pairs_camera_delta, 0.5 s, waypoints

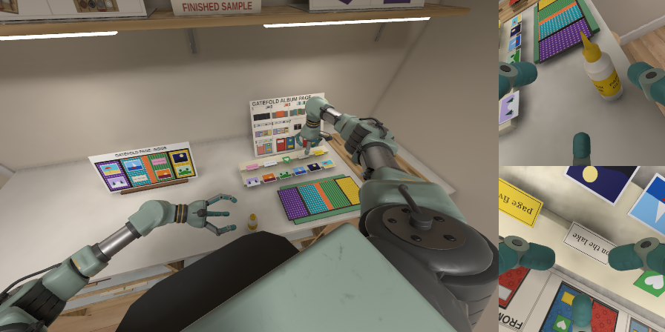R 296 -91 862, 8 64 76, -96 25 -11, 48, tips 0 -32 133, 28 16 133, -28 16 132. L -69 172 600, 91 12 40, 21 69 -69, 86, tips 0 51 146, 44 -25 147, -45 -26 147. Base. Head -29 49. Camera 685, 0 -66 -75

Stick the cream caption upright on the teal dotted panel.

R: position x=-1 y=+6 z=+9 rotation rx=+0.1 ry=-0.5 rz=-0.4 grip=+1 thumb thumb_x=+0 thumb_y=+0 thumb_z=+0 index index_x=+0 index_y=+0 index_z=+0 middle middle_x=+0 middle_y=+0 middle_z=+0 | L: position x=+1 y=+0 z=+0 grip=+1 thumb thumb_x=+0 thumb_y=+0 thumb_z=+0 index index_x=+0 index_y=+0 index_z=+0 middle middle_x=+0 middle_y=+0 middle_z=+0 | base forward=+0 left=+0 turn_left=+0.0
